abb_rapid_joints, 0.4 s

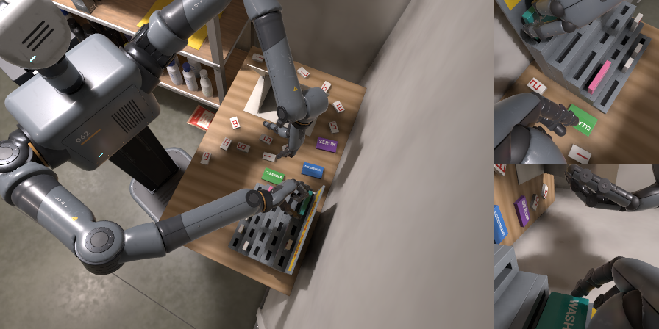R joints 93 18 -94 72 -162 11 -159, 618 248 229, 80 29 -52, -27 96 12, 51, tips 17 1 124, 28 91 126, 6 45 64, -14 43 57. L joints -46 128 29 111 131 -57 16, 414 338 235, -64 -19 -74, -77 16 62, 96, tips 17 13 122, 29 -106 123, 6 -107 125, -18 -107 121. Torso joints 779. Base. Camera 614 0 1145, -21 22 -95, 72 69 0
T_ROB_R: MoveAbsJ [93.0,17.6,-93.9,72.3,-162.0,10.9,-158.6], vmax, fine, tool0;
T_ROB_R: g_MoveTo 50.6;
T_ROB_R: Set_thumb [17.3,1.0,124.1];
T_ROB_R: Set_index [27.6,91.1,125.8];
T_ROB_R: Set_middle [5.6,45.1,63.6];
T_ROB_R: Set_ring [-13.6,43.0,56.7];
T_ROB_L: MoveAbsJ [-45.5,128.5,29.3,111.4,131.2,-57.0,16.4], vmax, fine, tool0;
T_ROB_L: g_MoveTo 96.0;
T_ROB_L: Set_thumb [16.8,12.6,122.0];
T_ROB_L: Set_index [29.1,-106.0,123.5];
T_ROB_L: Set_middle [5.6,-106.9,124.6];
T_ROB_L: Set_ring [-18.0,-107.0,121.0];
Set_torso [779.3];
Set_base [0.0,0.0,0.0];

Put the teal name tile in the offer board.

T_ROB_R: MoveAbsJ [91.4,17.6,-93.3,71.9,-163.9,9.4,-159.4], vmax, fine, tool0;
T_ROB_R: g_MoveTo 35.1;
T_ROB_R: Set_thumb [19.3,18.2,124.9];
T_ROB_R: Set_index [25.9,75.0,125.9];
T_ROB_R: Set_middle [5.6,44.6,64.2];
T_ROB_R: Set_ring [-13.5,43.1,56.7];
Set_base [0.1,0.0,0.0];
